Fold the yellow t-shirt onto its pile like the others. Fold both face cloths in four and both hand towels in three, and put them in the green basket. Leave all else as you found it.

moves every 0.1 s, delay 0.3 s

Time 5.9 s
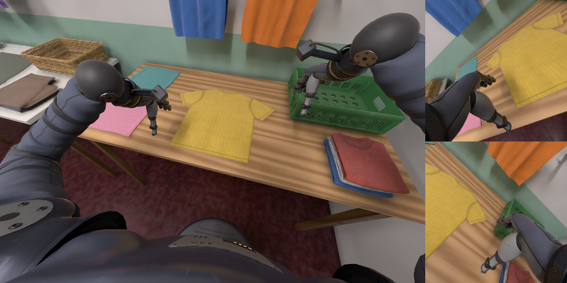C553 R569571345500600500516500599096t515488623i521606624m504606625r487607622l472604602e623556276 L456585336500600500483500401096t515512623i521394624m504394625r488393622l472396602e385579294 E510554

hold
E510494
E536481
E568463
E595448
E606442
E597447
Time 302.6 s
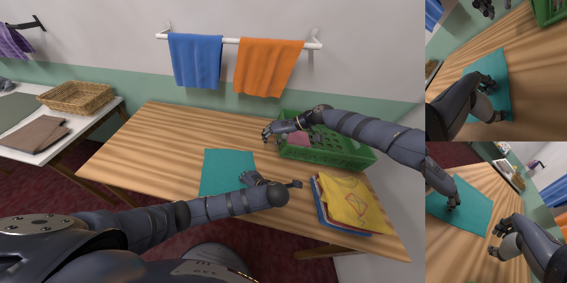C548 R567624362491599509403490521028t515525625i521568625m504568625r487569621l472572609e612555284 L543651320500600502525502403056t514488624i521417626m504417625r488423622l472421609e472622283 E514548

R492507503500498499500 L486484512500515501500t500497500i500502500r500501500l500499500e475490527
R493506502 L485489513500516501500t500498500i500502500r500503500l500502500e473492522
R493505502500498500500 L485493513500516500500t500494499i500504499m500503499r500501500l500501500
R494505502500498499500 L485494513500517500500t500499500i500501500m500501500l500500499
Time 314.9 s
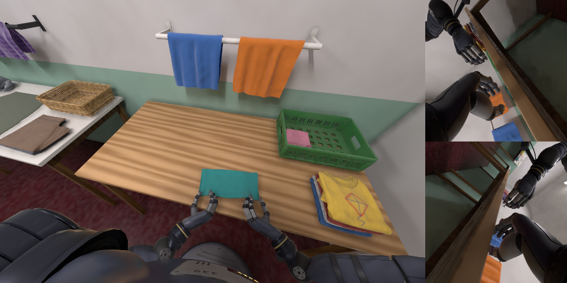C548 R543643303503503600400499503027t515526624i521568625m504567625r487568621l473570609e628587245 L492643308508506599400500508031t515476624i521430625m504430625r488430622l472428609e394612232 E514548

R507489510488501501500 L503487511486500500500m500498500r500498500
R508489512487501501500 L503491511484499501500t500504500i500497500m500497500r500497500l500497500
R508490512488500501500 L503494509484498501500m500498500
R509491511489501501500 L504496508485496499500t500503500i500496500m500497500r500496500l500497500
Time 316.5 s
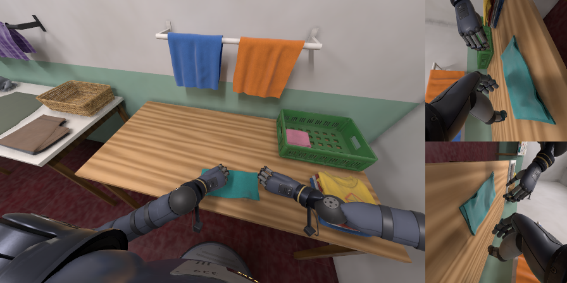C548 R558631323506561579401497510028t515526624i521568625m504568625r487569621l472571609e635557247 L501634322486577563405507471059t515490624i521416625m504416625r488416622l472413609e417627261 E514548

R508498515491502502500 L509499504488490497500m500498500l500498499
R507498515491501502500 L509499504489490497500t500503500i500497500m500498500r500497500l500497499
R507499514491500503500 L509500504491489495500m500498500
R507499514491500504500 L510502503493488494500t500502500i500498500m500498500r500498500e516502504
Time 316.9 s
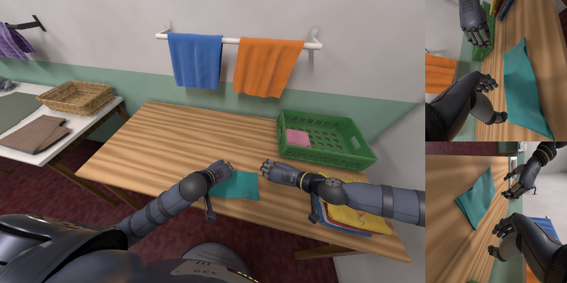C548 R561630329507571570401497513028t515526624i521568625m504568625r487569621l472571609e633548254 L505633324483588544410505456065t515493624i521413625m504413625r488412622l472411609e430630265 E514548

R507499514490500504500 L510504502493487494500l500499500e510499509
R507500515490499504500 L510505503493487494500t500502500i500498500m500498500r500498500l500498500e507498510
R506501516490499504500 L510508503493487493500e506498508
R506502515490500504500 L510509502493488493500t500502500i499498500m500498500r500498500e505499507
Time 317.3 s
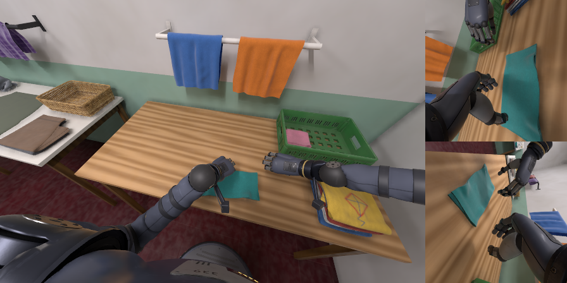C548 R564630335504581559401494514028t515526624i521568625m504568625r487569621l472571609e629541261 L509634325483594529420504440070t515496624i521410625m504410625r487410622l472408608e438631267 E514548

R506501516491500504500e490498516 L509509502493488494500l500498499e504499506
R506502517491500504500e490502516 L507511502492488494500t500502500i500498500m500498500r500498500l500497499e502498505
R505503518490500504500e488505518 L506512502493488493500t500502500e499499505
R504504520489499505500e487509519 L504514502494488494500e496499504
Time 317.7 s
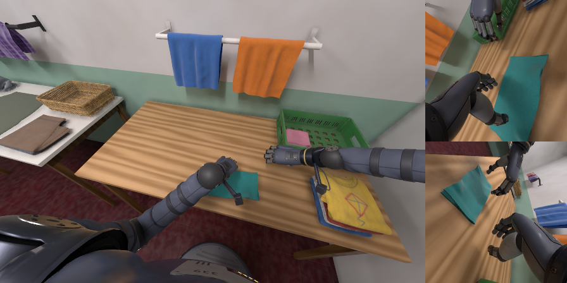C548 R567631341498589545402490514028t515526624i521568625m504568625r487569621l472571609e624538268 L514638325489598516434504425074t515498624i521408625m504408625r487408622l473408608e440630270 E514548

R502508522488499506500e484517523 L502518501495491495500e491498504
R501512522487500505500e481522524 L501520501497495496500e487498502
R500511518490500504500e484521520 L500517501498497497500e490499498
R499507512494500503500e489515512 L500511500499498498500e495501496
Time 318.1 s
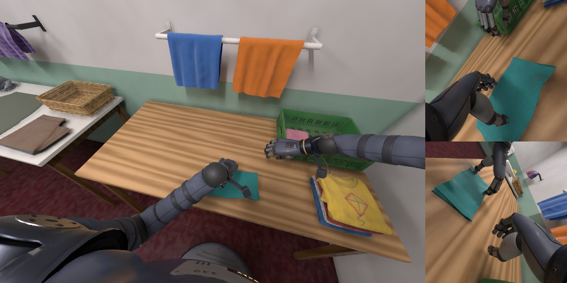C548 R569633349491595530402486515028t515526624i521568625m504568625r487569621l472571609e618543278 L516644326496600504449502414077t515500624i521407625m504407625r487406622l472405607e438630273 E514548

R500503505 L500505499
hold
hold
hold
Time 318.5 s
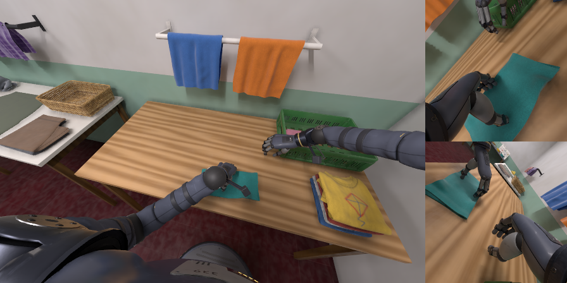C548 R569637355486598517403483517028t515526624i521568625m504568625r487569621l472571609e613550283 L517650326500600501453501412078t515500624i521407625m504407625r487406622l472405607e436630272 E514548

hold
L500501500
hold
Lm501500500
L500501500500501500500
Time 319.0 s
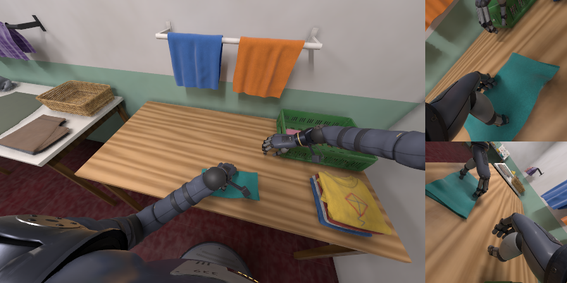C548 R569637356486597517403483517028t515526624i521568625m504568625r487569621l472571609e613549283 L517650326500600502453502412078t515500624i521407625m504407625r487406622l472405607e436630272 E514548

L500501501500503500500
L501501502500506500500
L501501503500510500500
L501501504500512500500
L501501504500513500500
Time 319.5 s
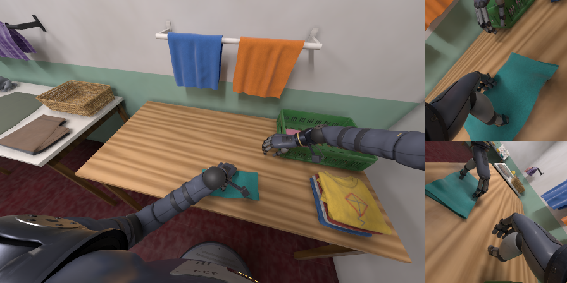C548 R569637356486597517403483517028t515526624i521568625m504568625r487569621l472571609e613549284 L517651326500600502448502414078t515500624i521407625m504407625r487406622l472405607e435629273 E514548

L502501504500513499500
L502502504499513499500t499499500m500499500
L501501505500512500500
L501501505500512500500
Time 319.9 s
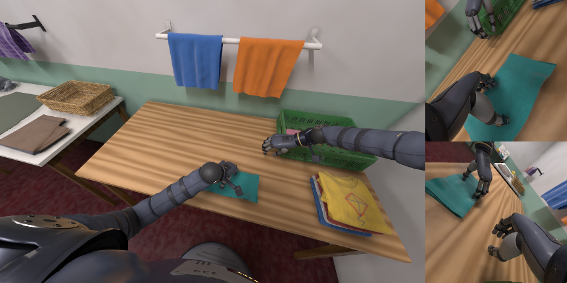C548 R569637356486597517403483517028t515526624i521568625m504568625r487569621l472571609e613549283 L518651328501600502433502426078t516500624i521407625m504407625r487406622l472405607e431627278 E514548

L502501504500513500500
L502502504500513500500m499499500
L501502504500513500500
L501502504499513500500t498499500
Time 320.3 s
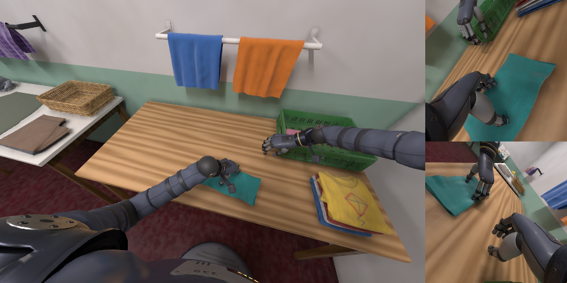C548 R569637356486597517403483517028t515526624i521568625m504568625r487569621l472571609e613549283 L518651330501600502420502440078t516500624i521407625m504407625r487406622l472405607e428624283 E514548

L502501504499513500500i499500501
L502501505500513500500m500500501
L502502504500513499500m501500501
L502502504500513499500
